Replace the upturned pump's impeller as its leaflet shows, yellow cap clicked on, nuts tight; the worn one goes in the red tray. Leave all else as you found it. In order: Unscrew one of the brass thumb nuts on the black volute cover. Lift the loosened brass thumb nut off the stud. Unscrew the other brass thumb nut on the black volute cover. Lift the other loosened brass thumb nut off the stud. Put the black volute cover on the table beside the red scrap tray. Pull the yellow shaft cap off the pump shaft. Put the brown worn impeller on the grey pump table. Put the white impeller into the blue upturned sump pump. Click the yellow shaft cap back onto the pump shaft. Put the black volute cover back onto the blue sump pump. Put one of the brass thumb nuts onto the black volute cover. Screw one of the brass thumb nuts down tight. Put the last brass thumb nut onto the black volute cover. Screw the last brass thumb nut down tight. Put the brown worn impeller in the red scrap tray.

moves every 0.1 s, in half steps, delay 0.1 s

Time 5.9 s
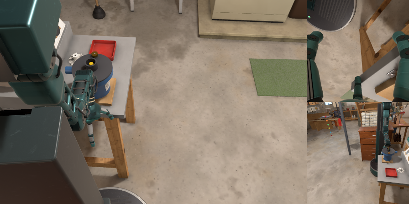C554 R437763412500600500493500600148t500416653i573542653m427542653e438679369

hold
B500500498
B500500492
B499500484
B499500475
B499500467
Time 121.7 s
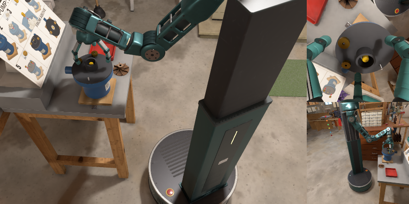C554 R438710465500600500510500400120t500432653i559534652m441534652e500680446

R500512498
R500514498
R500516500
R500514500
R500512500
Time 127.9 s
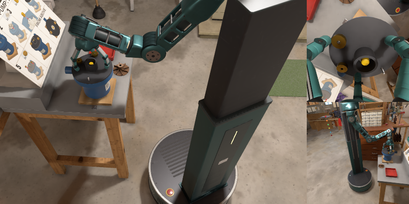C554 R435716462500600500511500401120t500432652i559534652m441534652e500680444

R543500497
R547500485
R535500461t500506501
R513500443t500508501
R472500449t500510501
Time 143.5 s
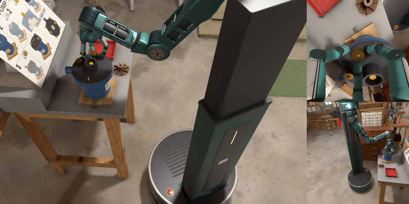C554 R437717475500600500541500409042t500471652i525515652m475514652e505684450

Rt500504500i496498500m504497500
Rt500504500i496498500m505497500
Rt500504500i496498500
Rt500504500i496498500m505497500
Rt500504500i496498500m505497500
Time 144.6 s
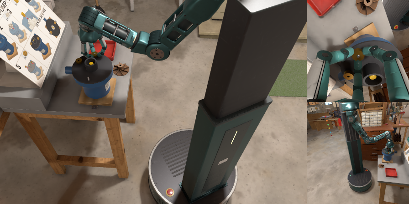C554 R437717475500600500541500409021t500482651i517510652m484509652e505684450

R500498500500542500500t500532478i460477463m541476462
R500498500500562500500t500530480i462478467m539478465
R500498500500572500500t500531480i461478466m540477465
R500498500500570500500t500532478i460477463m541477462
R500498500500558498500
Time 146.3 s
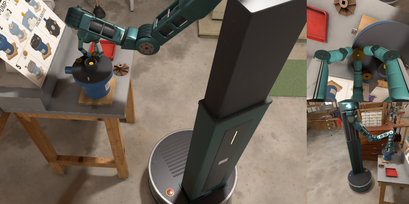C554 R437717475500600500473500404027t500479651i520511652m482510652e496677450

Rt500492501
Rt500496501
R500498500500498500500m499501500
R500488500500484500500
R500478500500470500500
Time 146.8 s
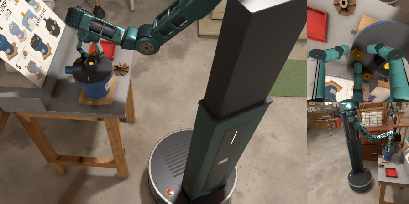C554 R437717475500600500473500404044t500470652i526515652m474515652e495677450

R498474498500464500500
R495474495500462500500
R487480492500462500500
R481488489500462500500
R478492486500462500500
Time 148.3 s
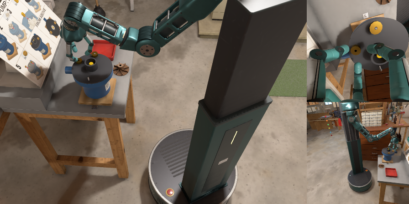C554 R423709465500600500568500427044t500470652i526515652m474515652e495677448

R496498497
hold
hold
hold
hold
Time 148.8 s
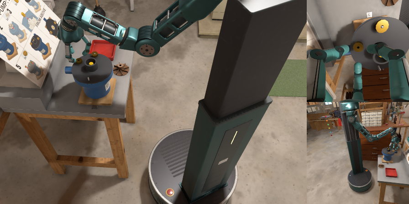C554 R421708464499600500575500433044t500470652i526515652m474515652e495677448

R500502500
R502502500
R502502500
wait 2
R500512502
R499524504
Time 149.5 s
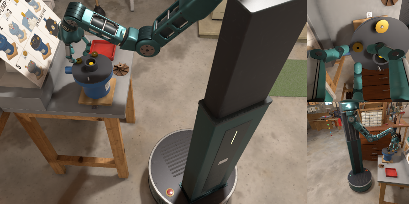C554 R422709464499600500575500433044t500470652i526515652m474515652e496677448

R499532504
R500532502
R502528500
R502520500
R500510500
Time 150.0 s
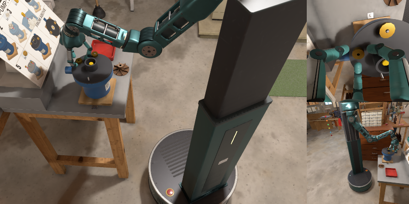C554 R421716465500600500575500433044t500470652i526515652m474515652e498678448

R500502500500500500500
hold
Rt500503500i498499500m502499500
Rt500505500i496498500m504498500
Rt500505500m504498500
Rt500505500i496498500m504498500
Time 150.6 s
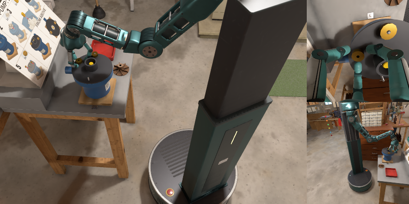C554 R422717465500600500575500433038t500474652i524514652m476514652e498679448

Rt500505500i496498500m504498500
Rt500505500i496498500m504498500
Rt500505500i496498500m504498500
Rt500505500i496498500m504498500
Rt500500499i496498500m501500500
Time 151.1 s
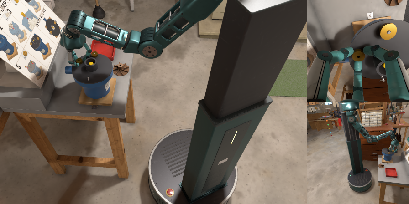C554 R422717465500600500575500433026t500481653i519511652m481511653e498679448

Rt500504498i496497498m505497498
Rt500511495i488493493m513492493
Rt500513494i485491491m516491491
R500498500t500512495
R500490500i486492493
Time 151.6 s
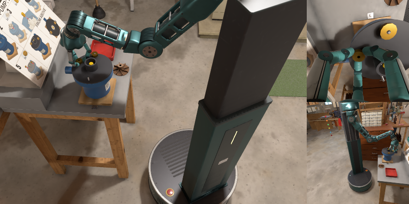C554 R422717465500600500575500433022t500483652i518510652m482510652e498679448

R500480500
R500476500
R500478500
R500486500i485491492m515491492
hold
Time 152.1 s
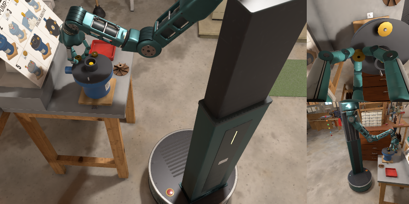C554 R421713465500600500575500433022t500483652i518510652m482510652e497678448

Rt500512494
Ri484491491m516490491
R500496500t500513494i483490491m517490491
R503484494500498500500
R506470487500494500500i482490490m518490490
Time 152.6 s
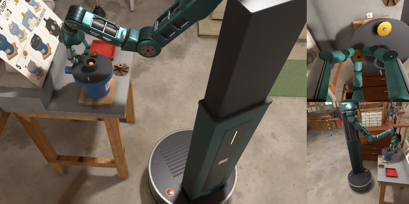C554 R422712465500600500575500433022t500483652i518510652m482510652e496678448

R515470466500488500500t500514493
R525480445500482500500i481489490m519489490
R536494429500478498500i481489489
R540506425500476498500
R539514433500478500500m519489489
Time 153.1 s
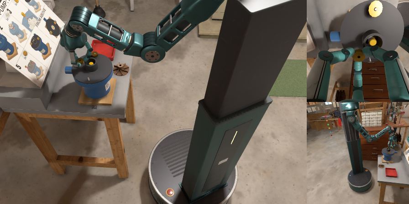C554 R427707452500600500584500445022t500483652i518510652m482510652e499680444

R535516447498482500500t500515493i480489489m520489489
R524518465498488500500i480489488
R513518482500492498500t500515492i479488488m521488488
R507512491
R503504496
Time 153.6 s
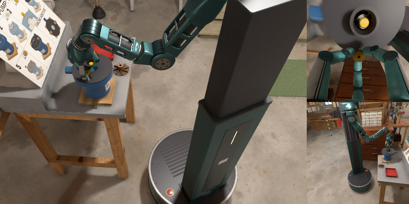C554 R434711441500600500590500456022t500483652i518510652m483510652e508685440

R500500500498500500500
hold
hold
R500502500
R498506500
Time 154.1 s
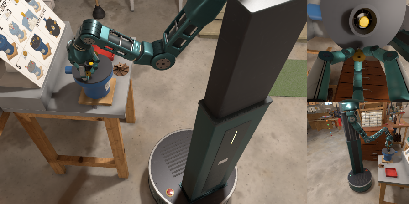C554 R434712441500600500590499456022t500483651i518510652m483510652e508685440

R500510500
R500510500
R500512500500500502500
R500514500
R502516500
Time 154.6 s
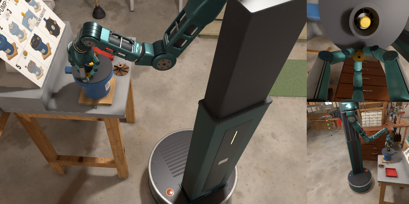C554 R434714441500600499590500456022t500484651i518510652m483510652e509686440

R500512500500502500500
R500506500500516500500
R500502500502532500500
R500500502502540500500
R500500502500538500500t500511495i483491491m516492491
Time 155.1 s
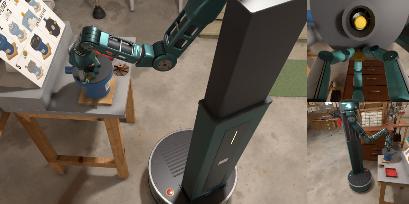C554 R434717441500600500582500443022t500484651i518510652m483510652e509686439

R500500502500524500500t500504499i494497498m506497498
R500500500t500499500i501500500m499500500
Rt500499500
Rt500498500i501501500m499501500
Rt500498500i502501500m498501500
Rt500493500i505503500m495503500
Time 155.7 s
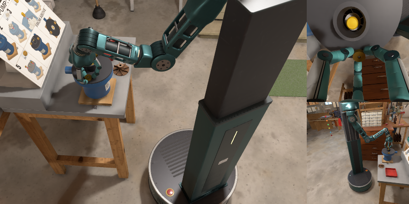C554 R434716441500600500573500432027t500481652i520511652m480511652e507685438

Rt500490500i507504500m493504500
Ri505503500m495503500
hold
Rt500498500
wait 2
R502500500500488500500
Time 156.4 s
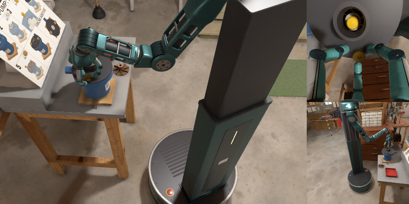C554 R434717441500600500573500432044t500470652i526515652m474515652e507685438

R504498499500478500500
R504498499500474500500
R504498499500474500500
R504498499500474500500
R503498494500476500500
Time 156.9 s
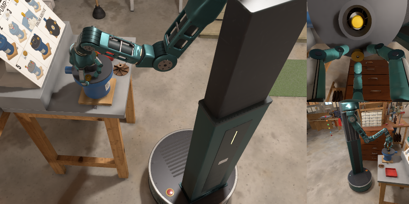C554 R435716441500600500584500446044t500470652i526515652m474515652e509686439

R506498477500484500500
R510500463
R512500488
R515500521
R525500536
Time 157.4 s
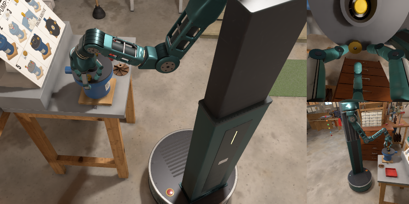C554 R437716436500600500590501456045t500469652i526515652m474515652e512687438

R538502530
R549502508t500505499
R548500477t500506499
R522500453t500507499
R487500443t500506499
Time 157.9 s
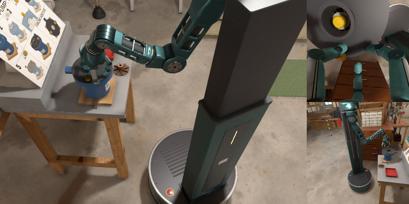C554 R446716440499600500590501456046t500467653i526515652m474515652e519691440

R455500465t500502500
R445502499t500498500
R461502530t500495501
R486500548t500491503
R516502553500500500500t500491503
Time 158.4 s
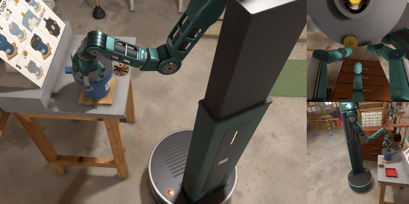C554 R438716434500600500590500457039t500477650i526515652m474515652e513688437

R542502543t500497501
R553502512
R546500477t500503499
R516500452t500504499
R484500445t500504499
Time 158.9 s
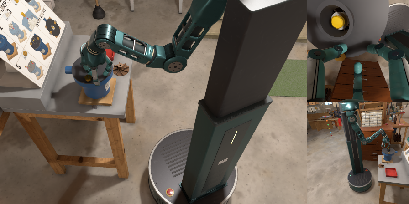C554 R446716440499600500590500456047t500466653i526515652m474515652e519691440

R454500460
R444502497
R459502530t500494502
R482502550t500491502
R514502553t500491502
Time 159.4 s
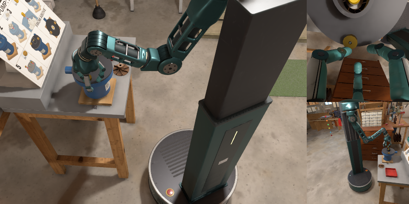C554 R438716434500600500590500457040t500476651i526515652m474515652e513688438

R540502545t500497501
R551500512500502500500t500501500
R544498477t500503499
R516500452t500504499
R482502445t500505499
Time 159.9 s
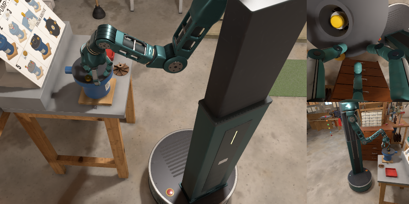C554 R446716440499600500590501456047t500465653i526515652m474515652e519691440

R454500460t500502500
R442500497
R457502528t500494502
R482502548t500490503
R514502553t500490503
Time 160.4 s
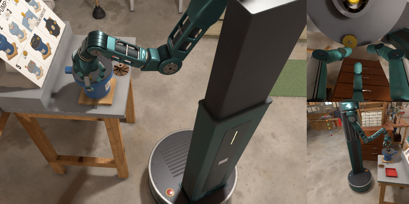C554 R438716434500600500590500457040t500476651i526515652m474515652e513688437

R535502550t500496501
R527500537t500502500
R503498521t500503499
R473500494t500504499
R453502474
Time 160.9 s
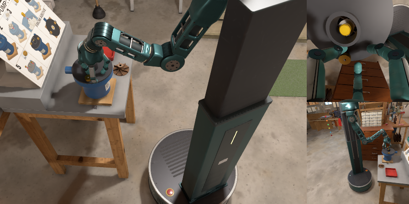C554 R442716444499600500590500456047t500466654i526515652m474515652e516689441

R465500478
hold
R502498500
hold
R501500496
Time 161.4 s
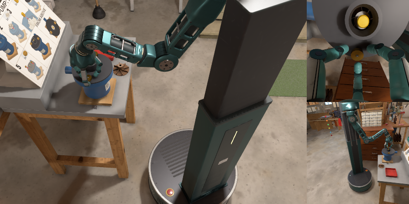C554 R435717440500600500590500456045t500469653i526515652m474515652e511687440

R503500478
R508500465
R510500487
R515500521
R527500535
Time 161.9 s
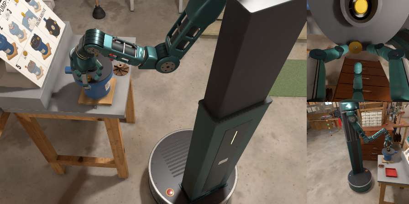C554 R437716436500600500590500456045t500469653i526515652m474515652e512687438

R538502530t500503499
R548502506t500506498
R546500477t500507498
R522500453t500507498
R487500443t500506499
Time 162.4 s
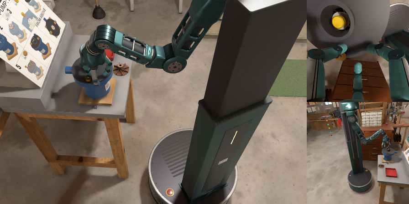C554 R446717440499600500590500456046t500467653i526515652m474515652e519691440

R457498463
R446500498t500498501
R461502530t500495501
R486502548t500492502
R518502551t500491503
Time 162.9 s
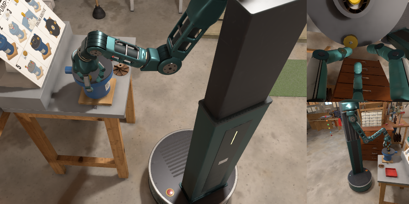C554 R438716434500600500590500457039t500477650i526515652m474515652e513688438

R542502543t500497501
R557500511
R556500478t500504499
R522500449t500505499
R483502441t500504499
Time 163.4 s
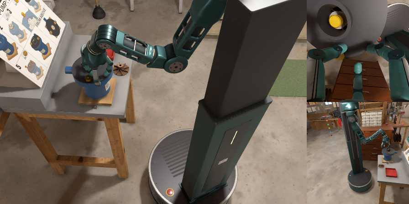C554 R447717440499600500590500456047t500466653i526515652m474515652e520691440

R452502468
R446500510
R464500537
R486500550t500494502
R516500551t500493502
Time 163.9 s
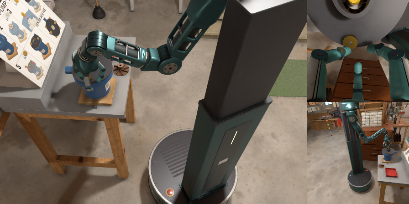C554 R438717434500600499590500457041t500475651i526515652m474515652e513688438

R540502543
R555502513t500503499
R556500480t500506499
R524500449t500506499
R485500439
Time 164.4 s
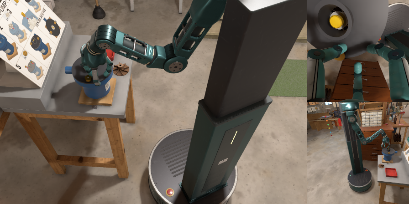C554 R447717440499600500590500456046t500466653i526515652m474515652e520691440

R454500468
R446502510
R462500538t500498500
R486500550
R516500553t500494501
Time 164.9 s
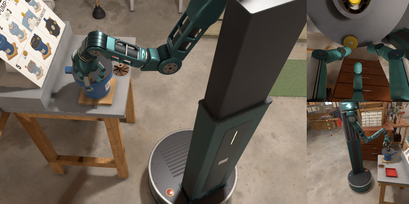C554 R438717434500600499590500457041t500474651i526515652m474515652e513688438

R537500546t500499500
R529500533t500502500
R505500517t500503500
R473500492
R455502475
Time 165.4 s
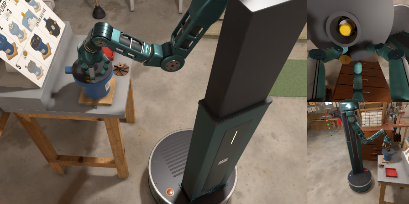C554 R442717444499600500590500456045t500468653i526515652m474515652e516689441

R467502479
R489500492
hold
hold
hold
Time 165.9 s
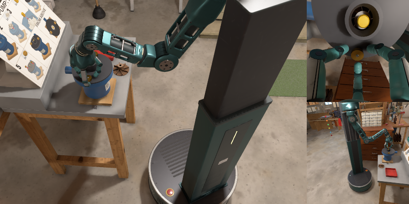C554 R435717440500600500590500456045t500469653i526515652m474515652e511687440

hold
hold
R498502500
hold
hold
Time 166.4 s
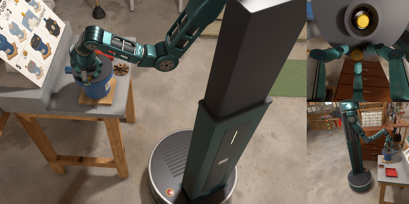C554 R435717440500600500590500456045t500469653i526515652m474515652e511687440

hold
hold
R498500502500486500500t500502499i499499500m501500500
R496500501500472500500
R497502504500468500500t500501500
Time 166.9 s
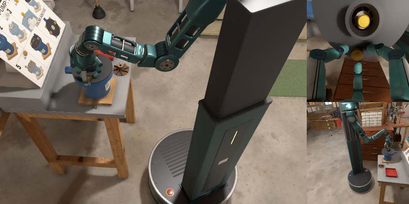C554 R435717440500600500592500460044t500469653i526515652m474515652e511687440

R498502502500470500500
R498500500500480500500
hold
hold
Rt500503500i498499500m502499500
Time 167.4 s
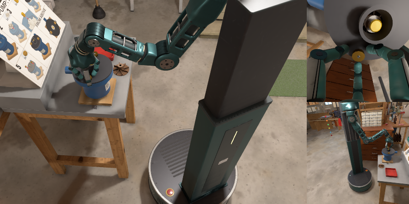C554 R434717441500600500598500480042t500470653i525515652m474515652e512687441

Rt500506500i496498500m504498500
Ri496498500m504498500
Rt500506500i496498500m504498500
Rt500506500i496498500m504498500
Rt500506500i496498500m504498500
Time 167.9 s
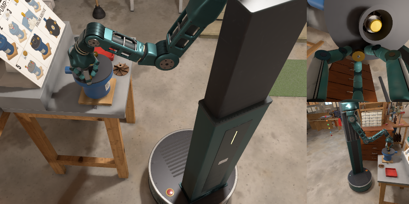C554 R434717441500600500598500479031t500478653i521512652m479512652e512687441

Rt500506500i496498500m504498500
Rt500501500i499500500m504498500
Rt500508496i491495496m509495496
Rt500522487i474485483m526485483
Rt500532479i462478469m537479469
Rt500532478i462478467m537479468
R504498503500506500500t500533477i459476463m539477465
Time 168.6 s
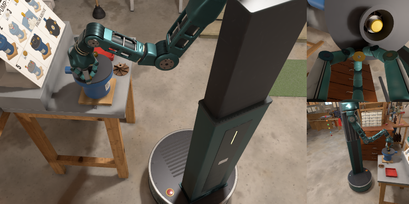C554 R434717441500600500598500479021t500484651i518510652m483510651e512687441

R504498501500538500500
R504498501500572500500
R504498501500592500500
R504498501500598500500
R504498499500588500500
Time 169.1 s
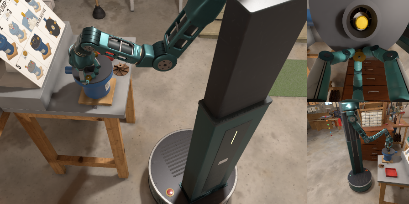C554 R434718441500600500580500440020t500485651i518510652m484509651e509686439

R502498498502570500500
R503498496502540500500
hold
hold
Rt500525485i466481475m532482476
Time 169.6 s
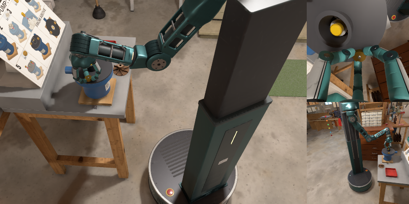C554 R434718441500600500541500409020t500485651i518510652m484509651e503682436

Rt500509496i487493494m512493494
Rt500499500i500500501m500500501
Rt500499500i501500500m499500500
Rt500499499i501501499m499501499
R500500498t500499499i501501499m499501499
Rt500495500i504503500m495503500
Rt500490500i507504500m493504500
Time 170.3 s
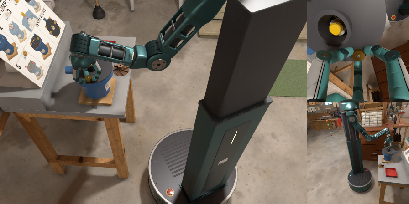C554 R434717441500600500541500409027t500480652i520512652m481511651e503682436

Ri505503501m495503501
Rt500495501i502501501
R500500502500496500500
R500500502500480500500i499500500
R502500500500458500500
